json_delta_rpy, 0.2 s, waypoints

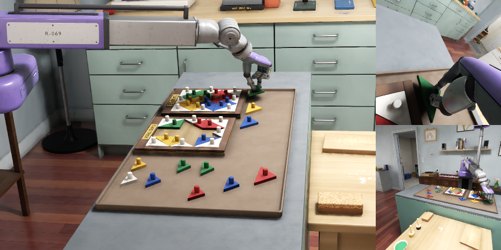R 846 150 47, 0 0 -100, 86 51 0, 0, tips 16 39 122, 16 62 122, 7 34 80, -8 29 71, -16 30 62. Base. Camera 631 -1771 688, -1 93 -37, 100 -2 -6

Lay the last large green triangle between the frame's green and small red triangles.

{"arm": {"position": {"x": -12.0, "y": -13.2, "z": 23.7}, "rotation": {"roll": -0.1, "pitch": 0.1, "yaw": -7.0}, "thumb": {"thumb_x": 0.6, "thumb_y": 7.8, "thumb_z": -2.9}, "index": {"index_x": 0.7, "index_y": -5.8, "index_z": -1.0}, "middle": {"middle_x": 0.0, "middle_y": -1.0, "middle_z": -4.0}, "ring": {"ring_x": 0.0, "ring_y": -1.0, "ring_z": -4.0}, "little": {"little_x": 0.0, "little_y": 1.0, "little_z": -2.0}}, "base": {"forward": 0.1, "left": 0.1, "turn_left": 0.0}}
